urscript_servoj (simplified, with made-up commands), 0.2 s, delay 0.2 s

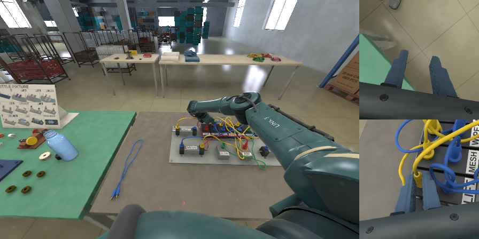R joints 83 24 -124 45 -112 79 122, 596 -431 87, 2 -72 -69, -100 -2 0, 11. L joints 77 85 -81 98 98 -104 30, 322 470 198, -34 -10 -94, -29 96 0, 34. Torso joints 427. Base. Head -20 39. Camera 108 -27 586, 73 -26 -63, -34 -94 0
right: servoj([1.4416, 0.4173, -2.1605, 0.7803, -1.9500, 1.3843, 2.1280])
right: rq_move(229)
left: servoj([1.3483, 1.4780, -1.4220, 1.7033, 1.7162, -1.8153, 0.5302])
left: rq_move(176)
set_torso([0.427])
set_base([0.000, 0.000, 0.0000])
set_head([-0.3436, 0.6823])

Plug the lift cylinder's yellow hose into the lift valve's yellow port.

right: servoj([1.3642, 0.3619, -2.1495, 0.6407, -1.9330, 1.3314, 2.0710])
right: rq_move(255)
left: servoj([1.3518, 1.4652, -1.4197, 1.6971, 1.7156, -1.8250, 0.5387])
set_torso([0.426])
set_base([0.000, 0.000, -0.0001])
